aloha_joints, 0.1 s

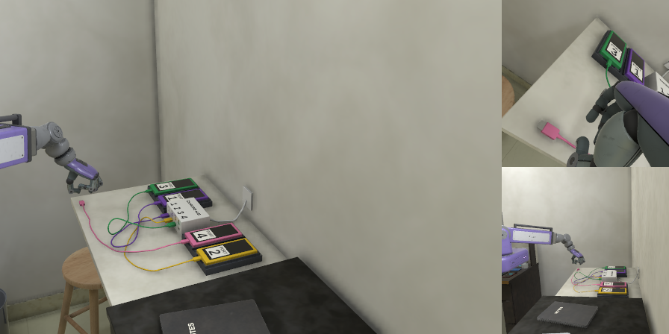R joints -48 79 13 -26 -63 60, 458 370 49, -13 0 -99, 99 -6 -13, 8, tips 17 29 104, 18 67 105, 6 36 87, -9 31 78, -18 32 70. Torso joints 704. Base. Camera 263 -1152 781, 42 82 -39, 89 -45 3
[-0.839, 1.385, 0.013, -0.450, -1.098, 1.046, 0.09, 0.017, 0.029, 0.104, 0.018, 0.067, 0.105, 0.006, 0.036, 0.087, -0.009, 0.031, 0.078, -0.018, 0.032, 0.070, 0.704, 0.000, 0.000, 0.000]

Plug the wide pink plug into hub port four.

[-0.854, 1.367, 0.016, -0.422, -1.048, 0.982, 0.09, 0.018, 0.029, 0.104, 0.018, 0.067, 0.105, 0.006, 0.037, 0.086, -0.008, 0.031, 0.077, -0.018, 0.032, 0.070, 0.704, 0.000, 0.000, 0.000]
